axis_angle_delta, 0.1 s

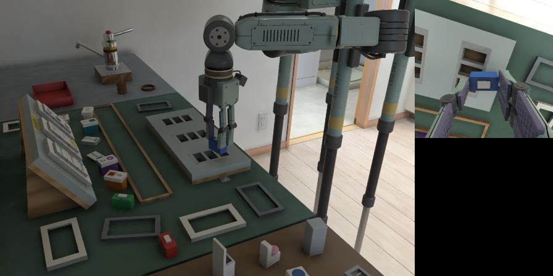R 552 215 96, 1 1 -100, -28 96 1, 42. Base. Camera 946 974 540, -38 -80 -47, -90 43 0

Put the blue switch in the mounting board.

position: -2.0 -2.1 -1.4; rotation: -0.03 0.02 -1.00 13.0; gripper: 3.0
base: 0.0 0.0 0.0
